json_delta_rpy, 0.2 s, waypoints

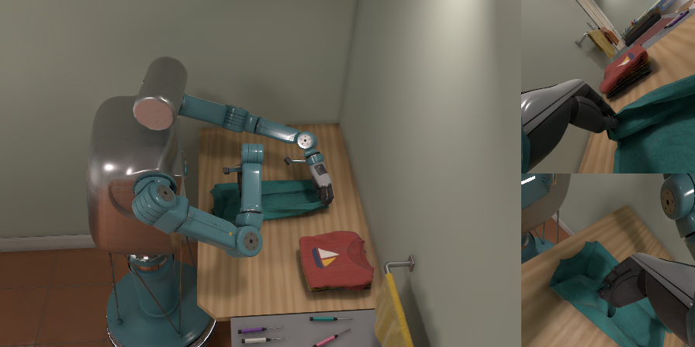R 357 19 871, -2 -31 -95, -3 95 -31, 0, tips 16 42 123, 22 56 125, 4 54 123. L 635 -18 830, 10 -31 -95, -30 89 -33, 0, tips 14 -37 125, 19 -53 126, 3 -51 126. Base. Camera 221 -1229 2220, 11 70 -71, 99 -14 2

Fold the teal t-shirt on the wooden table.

{"right": {"position": {"x": 2.1, "y": 33.5, "z": -19.2}, "rotation": {"roll": -0.2, "pitch": -0.4, "yaw": 0.0}, "grip": 0.01, "thumb": {"thumb_x": 0.7, "thumb_y": 12.4, "thumb_z": -5.0}, "index": {"index_x": -1.0, "index_y": -10.4, "index_z": -4.2}, "middle": {"middle_x": 0.1, "middle_y": 0.8, "middle_z": 0.0}}, "left": {"position": {"x": 0.6, "y": 13.1, "z": -8.2}, "rotation": {"roll": -3.5, "pitch": 0.1, "yaw": 0.0}, "thumb": {"thumb_x": 2.6, "thumb_y": -21.2, "thumb_z": -8.0}, "index": {"index_x": 1.0, "index_y": 15.0, "index_z": -6.1}, "middle": {"middle_x": 1.5, "middle_y": 8.6, "middle_z": -4.4}}, "base": {"forward": 0.0, "left": 0.5, "turn_left": 0.0}}
